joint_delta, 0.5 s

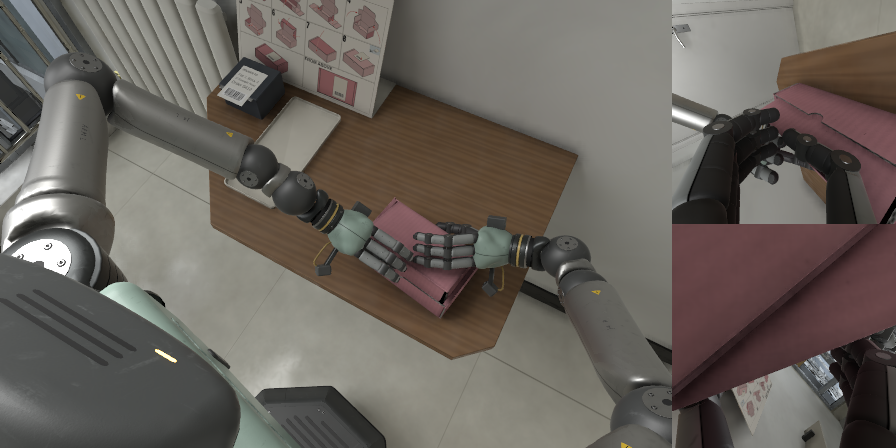R joints 80 19 -128 60 20 63 25, 559 47 97, -35 88 -31, -79 -10 60, 108, tips 0 -63 145, 23 64 146, 0 62 147, -23 63 147. L joints 84 62 -118 124 -8 1 43, 459 58 121, 25 -81 -53, 20 58 -79, 4, tips 0 8 138, 23 -14 143, 0 -14 144, -23 -14 143. Torso joints 739. Base. Camera 171 -116 913, 31 35 -88, 68 -73 -6

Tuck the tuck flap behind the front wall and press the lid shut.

R500492455492591490330501t500498499i500497500m500500500r500500500 L487609498585510481486522t500516507i500493503m500493503r500493503 B500500500
